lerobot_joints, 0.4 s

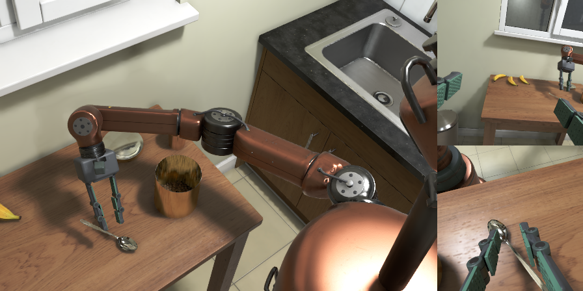R joints 74 44 -51 44 -73 105 -122, 656 -181 852, -38 49 -78, 69 72 12, 34. L joints 4 52 38 94 -57 70 -66, 539 475 1065, 71 -70 -7, -71 -70 -12, 138. Torso joints 283. Camera 392 465 2034, 2 -64 -77, -97 -19 13
{"right_j1.pos": 73.6, "right_j2.pos": 43.7, "right_j3.pos": -50.6, "right_j4.pos": 44.2, "right_j5.pos": -72.6, "right_j6.pos": 104.9, "right_j7.pos": -122.2, "right_grip.pos": 25, "left_j1.pos": 3.6, "left_j2.pos": 51.9, "left_j3.pos": 38.1, "left_j4.pos": 93.9, "left_j5.pos": -57.0, "left_j6.pos": 70.4, "left_j7.pos": -66.0, "left_grip.pos": 100, "t1.pos": 282.9}

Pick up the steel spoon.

{"right_j1.pos": 82.6, "right_j2.pos": 34.8, "right_j3.pos": -59.9, "right_j4.pos": 28.2, "right_j5.pos": -81.9, "right_j6.pos": 110.5, "right_j7.pos": -143.9, "right_grip.pos": 25, "left_j1.pos": 3.6, "left_j2.pos": 51.9, "left_j3.pos": 38.1, "left_j4.pos": 93.9, "left_j5.pos": -57.0, "left_j6.pos": 70.5, "left_j7.pos": -66.0, "left_grip.pos": 100, "t1.pos": 282.9}
